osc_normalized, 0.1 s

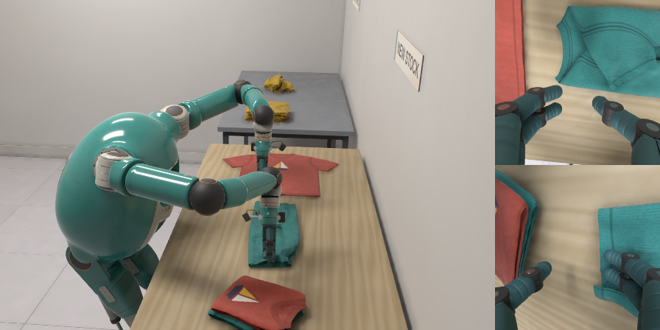R 520 -158 51, 9 -42 -90, -19 88 -43, 60, tips 0 -39 145, 12 38 146, -12 38 146. L 410 231 132, -1 1 -100, 22 -98 -1, 34, tips 0 26 145, 12 -25 146, -12 -26 147. Base. Camera 791 -1546 945, -22 89 -39, 97 24 1

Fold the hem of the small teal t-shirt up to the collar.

[-0.004, -0.001, 0.001, 0.000, 0.000, 0.000, 0.05, 0.000, 0.000, 0.000, 0.000, 0.000, 0.000, 0.000, 0.000, 0.000, 0.000, 0.000, 0.000, 0.000, 0.000, 0.000, 0.46, 0.000, 0.000, 0.000, 0.000, 0.000, 0.000, 0.000, 0.000, 0.000, 0.000, 0.000, 0.000]
